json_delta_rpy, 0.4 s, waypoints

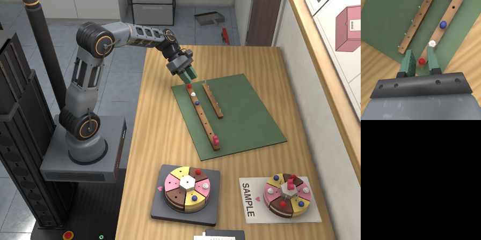R 462 253 77, 58 -40 -71, -56 -83 0, 27. Base. Camera 467 -886 1002, -3 70 -72, 100 4 0

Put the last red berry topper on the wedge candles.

{"arm": {"position": {"x": 2.1, "y": 5.1, "z": -33.2}, "rotation": {"roll": -0.3, "pitch": -0.1, "yaw": 0.2}}, "base": {"forward": 0.1, "left": 0.0, "turn_left": 0.0}}
